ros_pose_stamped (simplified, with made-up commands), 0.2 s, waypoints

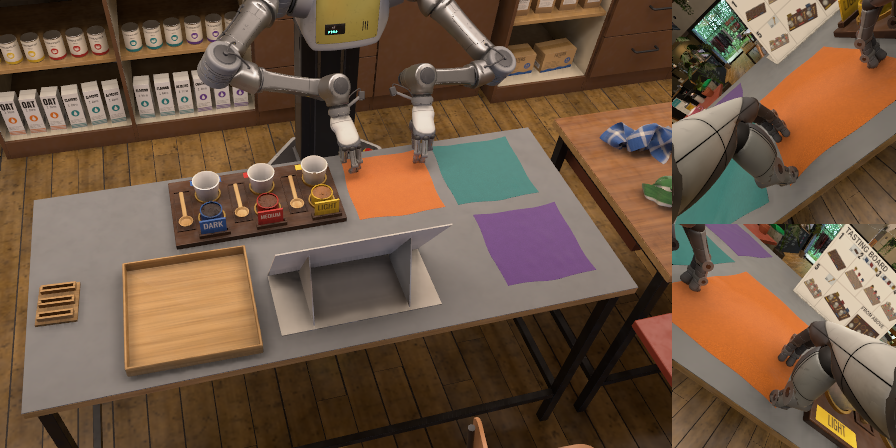R 569 -114 842, 3 0 -100, 100 7 3, 48, tips 13 19 134, 25 83 136, 7 83 135, -11 43 72. L 575 99 843, 3 -1 -100, -99 14 -3, 49, tips 13 -18 134, 26 -83 136, 7 -83 136, -11 -43 72. Base. Camera 2008 -614 2231, -64 21 -74, 27 96 3
right_pose: {position: {x: 0.5688, y: -0.1136, z: 0.8423}, orientation: {x: 0.682, y: 0.732, z: 0.011, w: 0.012}}
right_gripper: {position: 0.0480}
right_thumb: {thumb_x: 0.0133, thumb_y: 0.0187, thumb_z: 0.1341}
right_index: {index_x: 0.0252, index_y: 0.0826, index_z: 0.1358}
right_middle: {middle_x: 0.0069, middle_y: 0.0831, middle_z: 0.1351}
right_ring: {ring_x: -0.0110, ring_y: 0.0432, ring_z: 0.0717}
left_pose: {position: {x: 0.5753, y: 0.0993, z: 0.8431}, orientation: {x: -0.656, y: 0.755, z: -0.013, w: 0.009}}
left_gripper: {position: 0.0490}
left_thumb: {thumb_x: 0.0133, thumb_y: -0.0180, thumb_z: 0.1339}
left_index: {index_x: 0.0256, index_y: -0.0833, index_z: 0.1356}
left_middle: {middle_x: 0.0069, middle_y: -0.0833, middle_z: 0.1355}
left_ring: {ring_x: -0.0109, ring_y: -0.0434, ring_z: 0.0716}
base: {forward: 0.0000, left: 0.0000, turn_left: 0.000}

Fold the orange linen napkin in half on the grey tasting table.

right_pose: {position: {x: 0.5697, y: -0.1126, z: 0.8421}, orientation: {x: 0.681, y: 0.732, z: 0.018, w: 0.016}}
right_gripper: {position: 0.0483}
right_thumb: {thumb_x: 0.0133, thumb_y: 0.0184, thumb_z: 0.1345}
right_index: {index_x: 0.0251, index_y: 0.0825, index_z: 0.1358}
right_middle: {middle_x: 0.0070, middle_y: 0.0825, middle_z: 0.1357}
right_ring: {ring_x: -0.0111, ring_y: 0.0432, ring_z: 0.0718}
left_pose: {position: {x: 0.5770, y: 0.0982, z: 0.8431}, orientation: {x: -0.656, y: 0.755, z: -0.017, w: 0.014}}
left_gripper: {position: 0.0496}
left_thumb: {thumb_x: 0.0131, thumb_y: -0.0174, thumb_z: 0.1338}
left_index: {index_x: 0.0260, index_y: -0.0826, index_z: 0.1358}
left_middle: {middle_x: 0.0071, middle_y: -0.0833, middle_z: 0.1353}
left_ring: {ring_x: -0.0109, ring_y: -0.0434, ring_z: 0.0717}
base: {forward: -0.0001, left: 0.0001, turn_left: 0.000}
